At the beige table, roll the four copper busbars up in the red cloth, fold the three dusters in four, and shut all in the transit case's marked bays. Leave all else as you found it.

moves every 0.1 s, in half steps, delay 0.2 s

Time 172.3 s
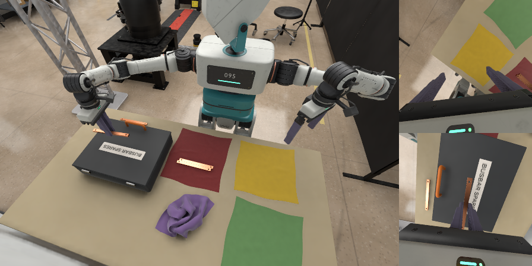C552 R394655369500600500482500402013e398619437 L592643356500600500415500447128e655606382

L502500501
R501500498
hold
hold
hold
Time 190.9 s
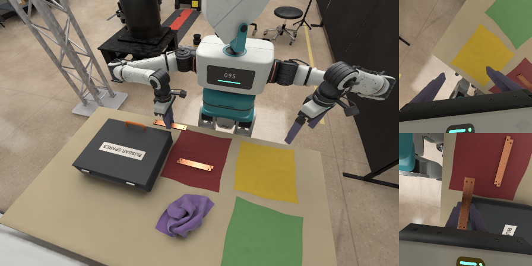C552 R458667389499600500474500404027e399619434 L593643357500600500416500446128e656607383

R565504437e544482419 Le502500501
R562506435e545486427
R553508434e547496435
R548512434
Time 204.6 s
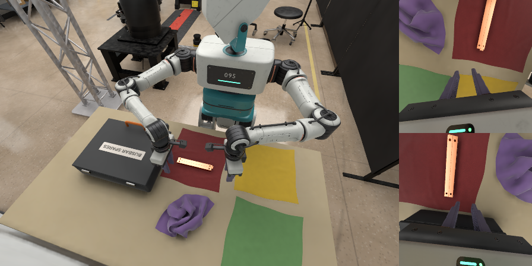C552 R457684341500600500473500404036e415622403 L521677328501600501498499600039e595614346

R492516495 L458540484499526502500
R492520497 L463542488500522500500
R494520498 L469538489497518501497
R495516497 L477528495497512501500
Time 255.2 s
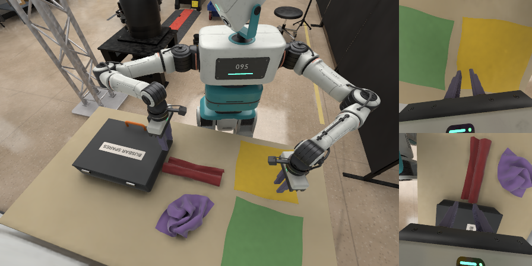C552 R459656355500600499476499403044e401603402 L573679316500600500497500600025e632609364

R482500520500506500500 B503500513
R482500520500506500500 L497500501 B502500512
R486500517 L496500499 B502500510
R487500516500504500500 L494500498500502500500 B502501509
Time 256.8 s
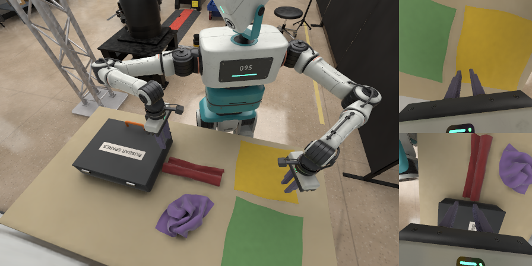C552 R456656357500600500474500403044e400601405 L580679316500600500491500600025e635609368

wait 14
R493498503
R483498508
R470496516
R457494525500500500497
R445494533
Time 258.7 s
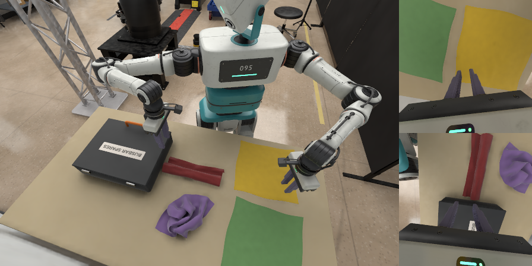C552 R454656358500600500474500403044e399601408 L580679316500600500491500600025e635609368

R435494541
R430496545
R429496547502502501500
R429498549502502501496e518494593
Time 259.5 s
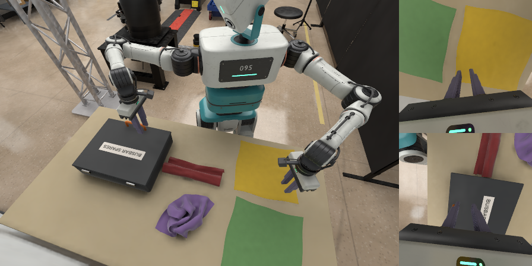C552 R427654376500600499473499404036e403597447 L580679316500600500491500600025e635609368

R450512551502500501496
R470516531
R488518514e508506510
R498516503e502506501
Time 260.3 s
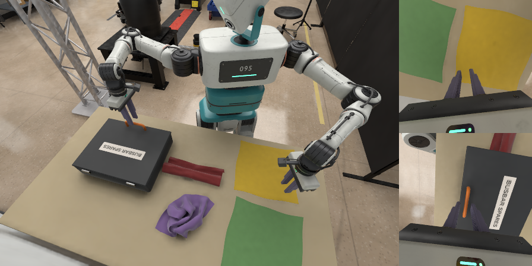C552 R412660391500600500473500404032e413598467 L580679316500600500491500600025e635609368

hold
R500504500
R500510500
R501518498
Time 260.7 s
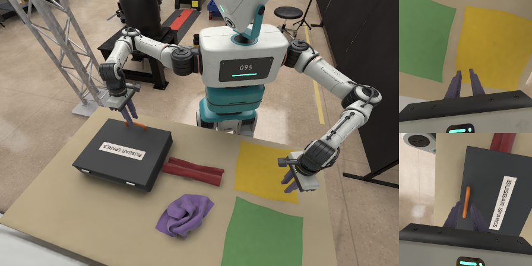C552 R412660391500600500473500404032e413598467 L580679316500600500491500600025e635609368

R501524498500500500497
R501526498
R501526498
R501520498
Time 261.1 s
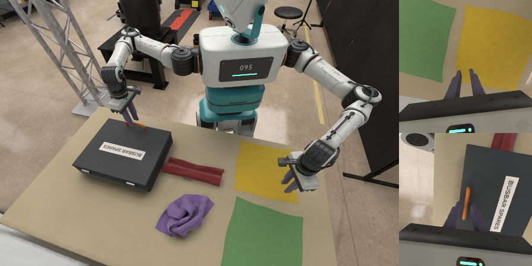C552 R412664391500600500473500404032e412598466 L580679316500600500491500600025e635609368

R501512498
hold
hold
hold
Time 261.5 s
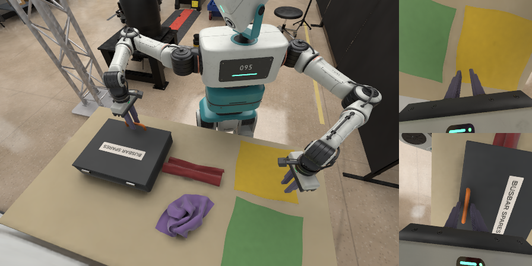C552 R412668391500600500473500404029e412598466 L580679316500600500491500600025e635609368

R498500499500500500497
hold
R500500500
hold
R500500500500500500497
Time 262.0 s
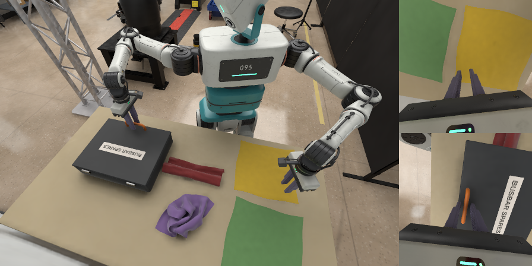C552 R412668391500600500474500404029e412598466 L580679316500600500491500600025e635609368

hold
R500500500500500500497
hold
R500500500500500500497
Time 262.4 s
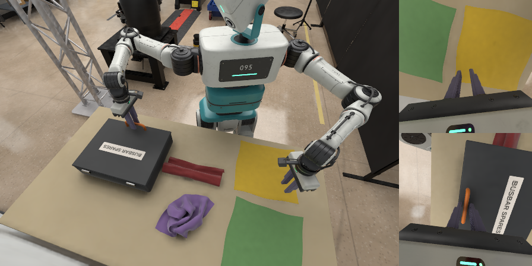C552 R412668391500600500474500404023e412598466 L580679316500600500491500600025e635609368

hold
R500500500500500500497
hold
R500500500500500500497
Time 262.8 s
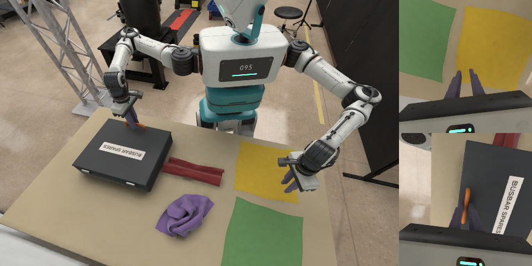C552 R412668391500600500474500404014e412598466 L580679316500600500491500600025e635609368

hold
R500500500500500500497
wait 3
R500496500
R498490499
R499482497
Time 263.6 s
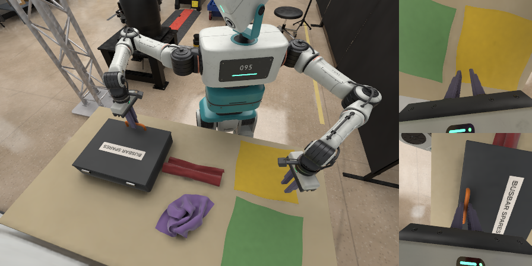C552 R412668391500600500473500404012e412598466 L580679316500600500491500600025e635609368

R498478496
R499474494499500502507e498504496
R497468493e497504493
R497464491e494504494
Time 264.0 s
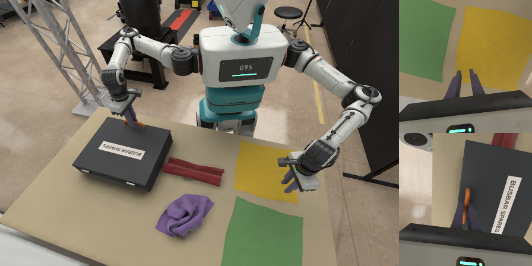C552 R412664390500600500473500404012e412597465 L580679316500600500491500600025e635609368

R496458488
R495454485497500501500
R495452482
R494452480497500501500e490486479
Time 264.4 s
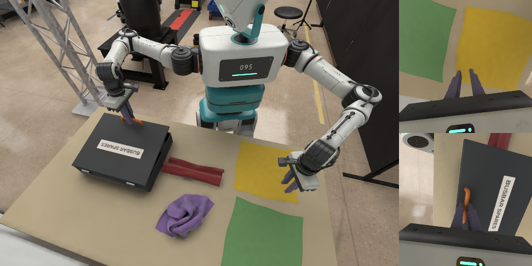C552 R411656388500600500473500404012e410597463 L580679316500600500491500600025e635608368

R494452477e493468481
R491452473e493462478
R493454471497500501500e493468478
R493460471494500501500e498466482
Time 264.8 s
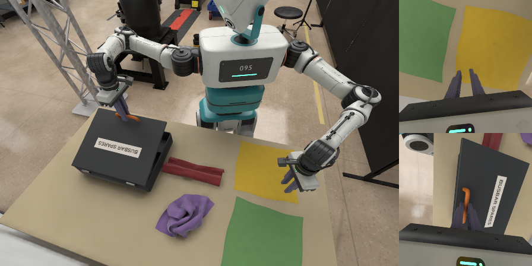C552 R410645383500600499473499404012e408593458 L580679316500600500491500600025e635609368

R491466473e499470487
R493470474496498502500e497480483
R494476477496498502500e499480487
R495488485
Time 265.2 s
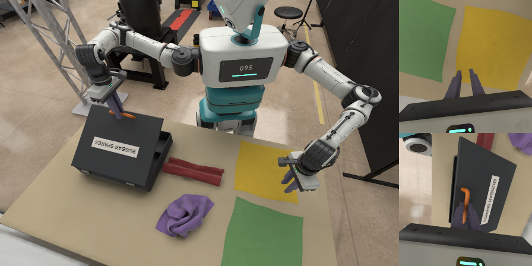C552 R409636378500600498473498404012e407586453 L580679316500600500491500600025e635609368

hold
hold
R497494491
R495486485496500499500e502488494
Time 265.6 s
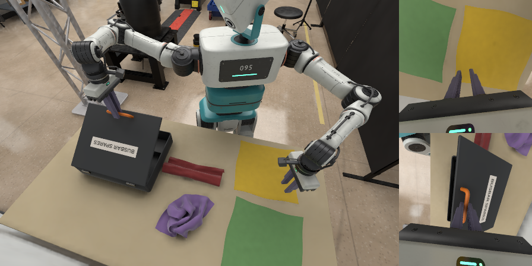C552 R408634376499600497473497404012e406583451 L580679316500600500491500600025e635609368

R494480477e504474491
R492474468494498501500
R487466458491498503500
R485462450489500502500e493490471
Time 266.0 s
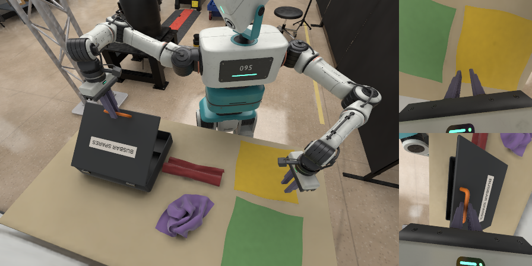C552 R407631373499600496473496404012e406580449 L580679316500600500491500600025e635609368

R486464445489500502500e497480472
R484468444489498502500e496486466
R483470441489498502500e494492462
R483472439489498502500e498482463
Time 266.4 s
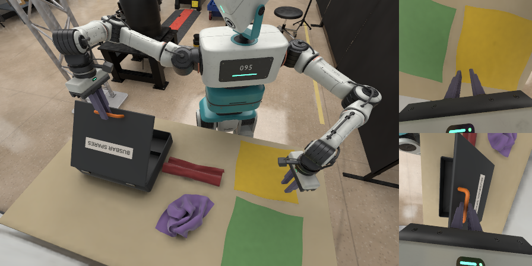C552 R405621363497599490473489404012e405577442 L580679316500600500491500600025e635609368

R483476439492498502500e499484458
R481480437492498502500e496494452
R482484436493498503500e496498447
R481486435495498504500e501492448
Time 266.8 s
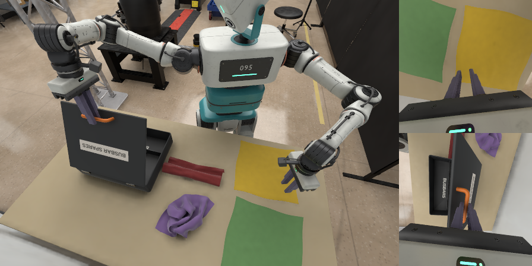C552 R401615350495599485473484405012e404574433 L580679316500600500491500600025e635609368

R481490435497498505500
R479492436496500507500
R482496440497500508500
R481498445497500508500
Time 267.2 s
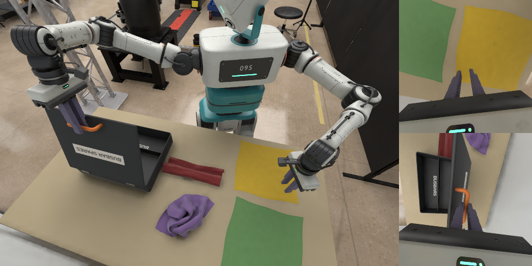C552 R397611337492598483473481406012e405570420 L580679316500600500491500600025e635609368

R482502450500500507500
R484504456503500507500
R486504462504500505500
R488506468506500506500
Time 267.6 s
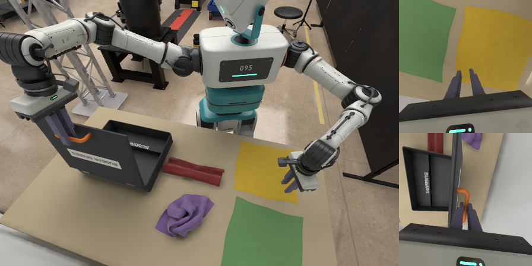C552 R394610325487598483473480406012e409564410 L580679316500600500491500600025e635609368

R489506473506500506500
R492506480506500506500
R493506488
hold
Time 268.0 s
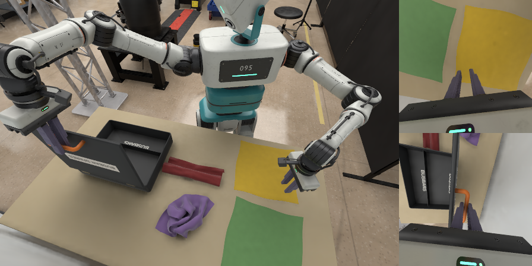C552 R392610319484598487473483405012e414560401 L580679316500600500491500600025e635609368

hold
hold
R496504499503498502500
R495506497
R494506494504500505500
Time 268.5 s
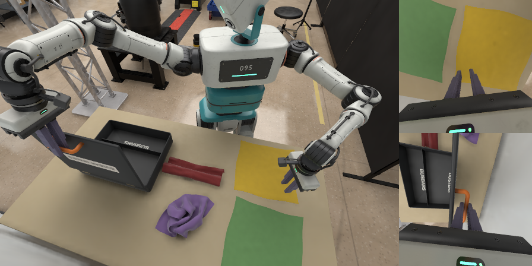C552 R392610318483598488473484405012e415559398 L580679316500600500491500600025e635609368

R494506491506500506500
R494508491506500506500
R493508493506500506500
R493508493506498506500
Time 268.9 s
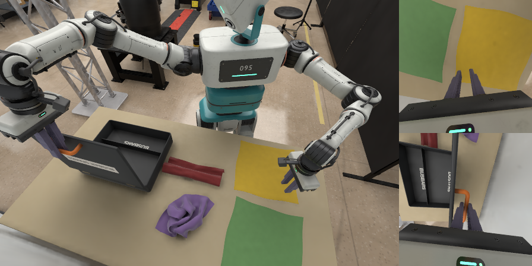C552 R391611316482598490473485405012e417558395 L580679316500600500491500600025e635609368

R494508491
R494508491504500505500
R493508493506500506500
R493508493
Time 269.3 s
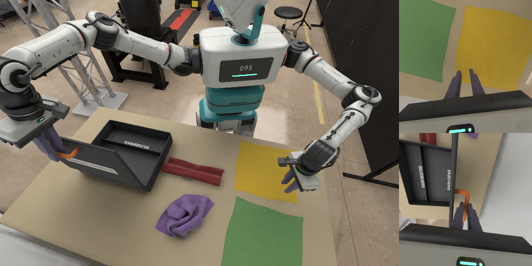C552 R390611314479597492473487405012e419558391 L580679316500600500491500600025e635609368

R493508493507498504500
R493508493
R493508493506500506500
R493508493506500506500
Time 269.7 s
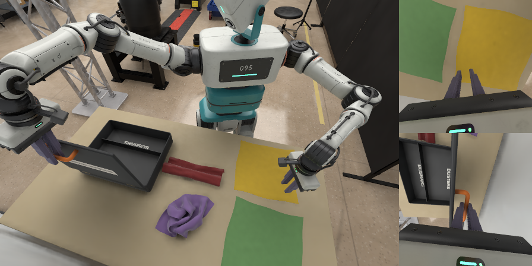C552 R390611311477597495473489404012e422558387 L580679316500600500491500600025e635609368

R493508493
R493508493504498505500
R493508493506498506500
R493508493
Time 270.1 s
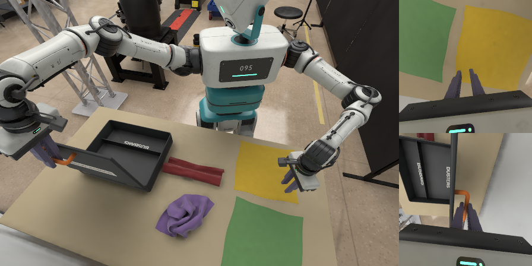C552 R389612310475597497473490404012e424558383 L580679316500600500491500600025e635609368

R493508493507498504500
R493508493506500506500
R493508493506500506500
R493508493507498504500
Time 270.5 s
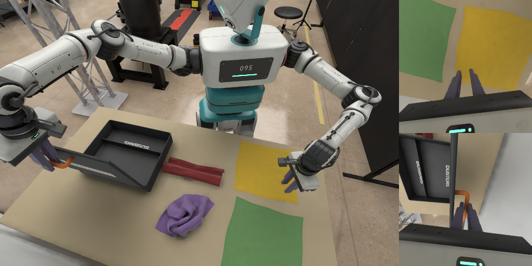C552 R388613307473596500473492404012e427559379 L580679316500600500491500600025e635609368

R493508493507498504500
R493508493507498507500
R492506495507498507500
R492508490506498506500
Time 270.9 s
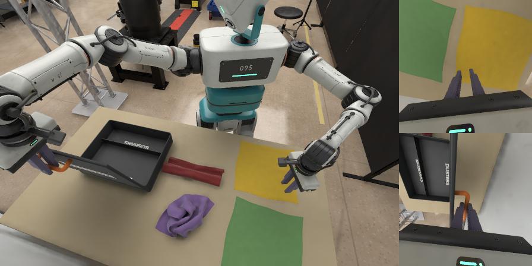C552 R387613305470595503473494404012e430561374 L580679316500600500491500600025e635609368

R490510486505498508500
R490510486506498509500
R489510488506498509500
R489510488506498509500
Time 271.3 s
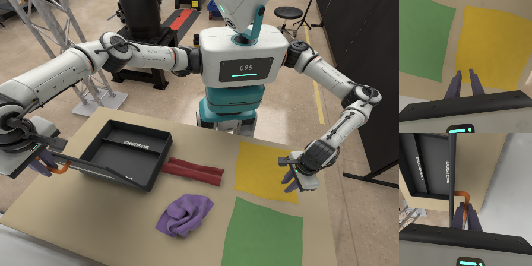C552 R387614304467594507472497404012e433563369 L580679316500600500491500600025e635609368

R499502502499500497500
R499502504496498495500
hold
hold
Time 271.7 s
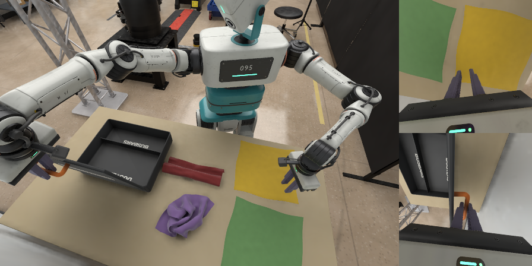C552 R386614302463592510472500404012e435565366 L581679316500600500491500600025e635609368

hold
hold
R498502499500500500500
hold
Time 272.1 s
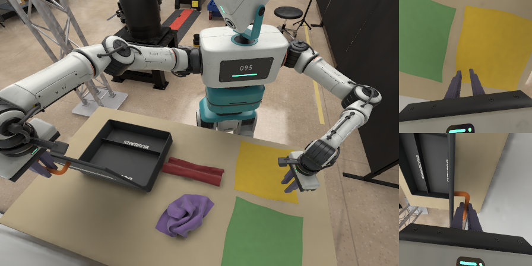C552 R387614304465593509472499404012e434564367 L580679316500600500491500600025e635609368

hold
hold
R496504495500500500510
R496504495499498502500
R496506495
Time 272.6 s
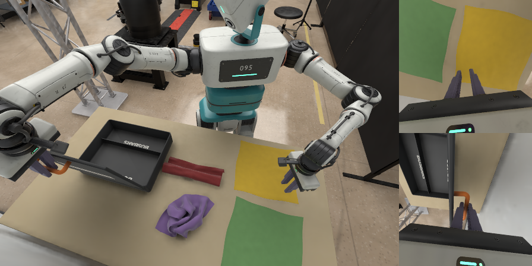C552 R387614304465593509472499404012e434564367 L580679316500600500491500600025e635609368

hold
R496504495498498499500
hold
hold
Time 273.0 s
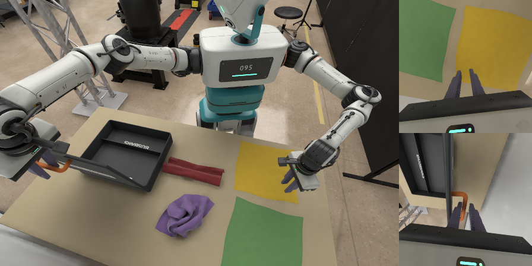C552 R387614304465593509473499404022e434564368 L580679316500600500491500600025e635609368

hold
R497500493
R500494493499498502500
R504484493
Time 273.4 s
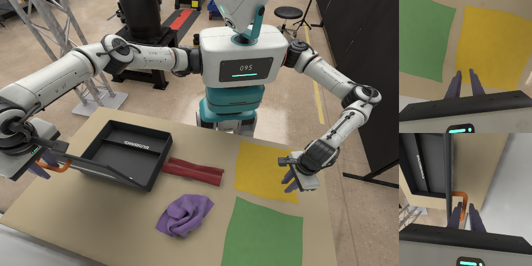C552 R387614304466594508473499404023e434564368 L580679316500600500491500600025e635609368

R508472491498498503500
R510460492499498509500
R509456494500498514500
R502456497501498524500
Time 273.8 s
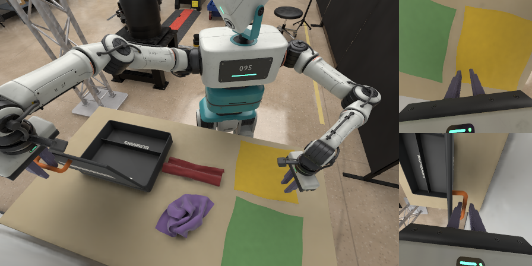C552 R387612304465593509473499404022e435563368 L580679316500600500491500600025e635609368

R496458502501500532503
R499466509501502527500e504474519
R502472511497502519500e491480525
R506478516493500510500e481478536
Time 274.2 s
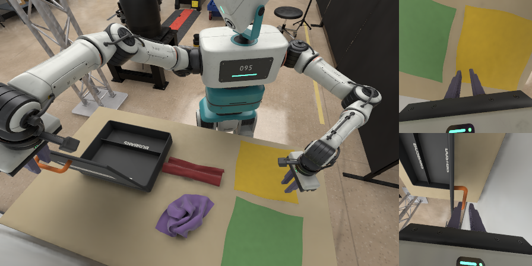C552 R388603303448585509474494404023e439557369 L580679316500600500491500600025e635609368

R512480522492500505500e474480543
R518480531492500502500e470478550
R520484535490500501504
R520488532491500499500
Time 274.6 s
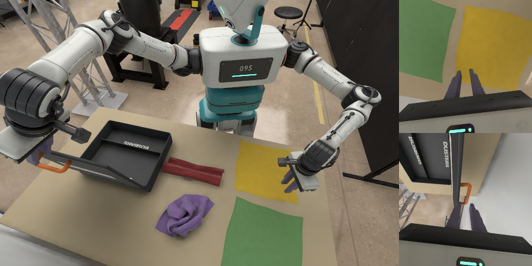C552 R389598307442581506475488404025e435553377 L580679316500600500491500600025e635609368

R517492528494500498500
R513496520496500499500
R507498514
R503500507
